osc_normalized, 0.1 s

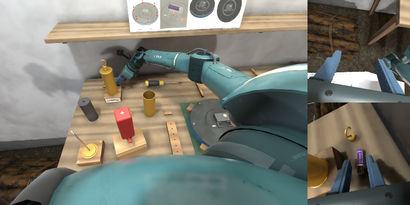R 664 -204 35, 37 60 -71, 78 -61 -11, 28. L 285 448 203, 40 -29 -87, -58 -82 1, 64. Base. Head -35 50. Camera 93 -44 520, 53 -37 -76, -57 -82 0

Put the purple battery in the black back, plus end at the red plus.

[0.014, 0.012, -0.025, 0.007, 0.010, 0.013, 0.50, 0.000, 0.000, 0.000, 0.000, 0.000, 0.000, -0.16, 0.000, 0.000, 0.000, 0.000, 0.000]
